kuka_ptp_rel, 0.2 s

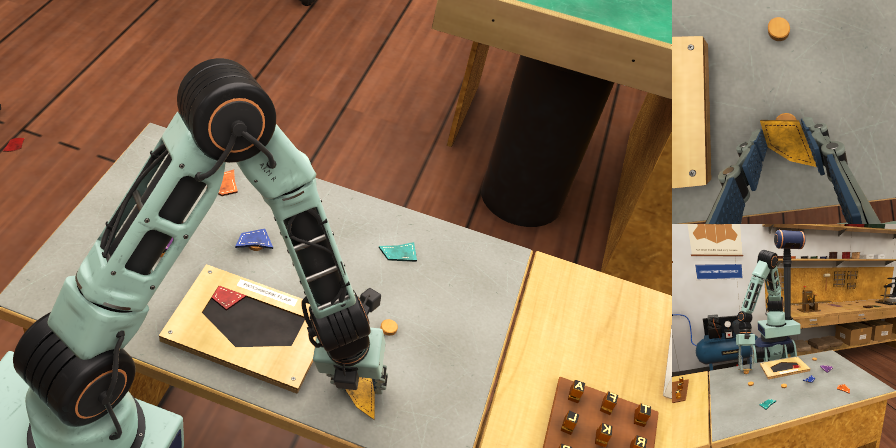R joints 24 32 -29 134 96 26 -150, 344 -292 34, 35 -10 -93, 16 -97 17, 46. Torso joints 413. Base. Camera -469 -412 1209, 68 17 -71, 34 -94 10

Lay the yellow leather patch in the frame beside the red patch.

PTP_REL {A1 -0.14, A2 -0.75, A3 -0.18, A4 0.10, A5 -1.37, A6 -0.22, A7 1.25}
GRIP(40.7)
